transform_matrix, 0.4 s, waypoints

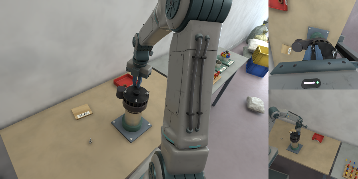R 421 -287 1039, 0 1 -100, -98 -21 0, 12. Base. Camera 65 210 1529, 45 -61 -65, -75 -66 10
matrix: 0.210 -0.978 0.002 0.421 -0.978 -0.210 0.008 -0.287 -0.007 -0.004 -1.000 1.039; gripper: 0.012
base: 0.000 0.000 0.000

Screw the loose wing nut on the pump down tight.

matrix: -0.695 -0.719 0.002 0.421 -0.719 0.695 0.011 -0.288 -0.010 0.006 -1.000 1.039; gripper: 0.000
base: 0.000 0.000 -0.001
